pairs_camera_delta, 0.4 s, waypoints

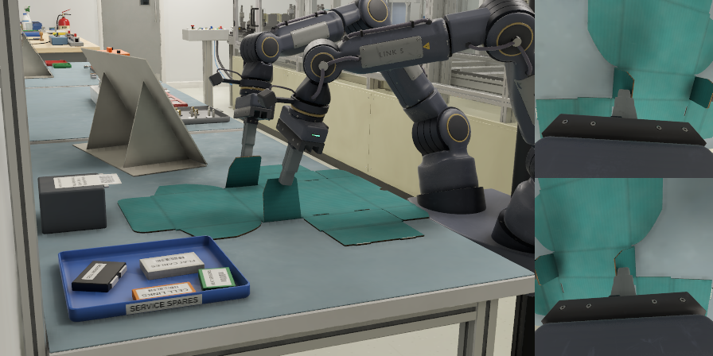R -44 -53 1487, -13 99 -1, -35 -3 94, 0. L 35 -1 1284, -27 90 34, -35 -42 84, 0. Base. Camera 397, 0 -97 -25

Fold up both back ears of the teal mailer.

R: position x=+10 y=+42 z=-16 rotation rx=-3.1 ry=+0.2 rz=-0.9 grip=+1 | L: position x=-10 y=+29 z=+35 rotation rx=+3.2 ry=-0.3 rz=+1.2 | base forward=+0 left=+0 turn_left=+0.0
